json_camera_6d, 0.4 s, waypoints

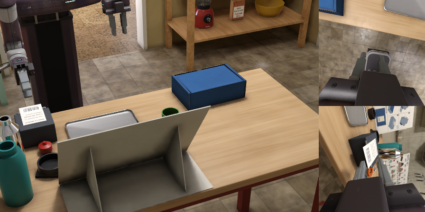R -467 -53 1678, 37 76 -53, 12 -61 -79, 30. L -151 -281 1781, 9 92 39, -93 22 -31, 30. Base. Camera 963, -2 -84 -54
{"right": {"position": [-0.467, -0.053, 1.678], "rotation": [0.922, -0.226, 0.316, 0.121, -0.606, -0.786], "gripper": 0.030}, "left": {"position": [-0.151, -0.281, 1.781], "rotation": [0.367, 0.332, -0.869, -0.926, 0.217, -0.308], "gripper": 0.030}, "base": [0.000, 0.000, 0.000]}

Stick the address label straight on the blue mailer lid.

{"right": {"position": [-0.461, -0.017, 1.667], "rotation": [0.924, -0.224, 0.311, 0.111, -0.622, -0.776], "gripper": 0.030}, "left": {"position": [-0.150, -0.280, 1.781], "rotation": [0.367, 0.333, -0.869, -0.926, 0.217, -0.308], "gripper": 0.030}, "base": [0.000, 0.000, 0.000]}
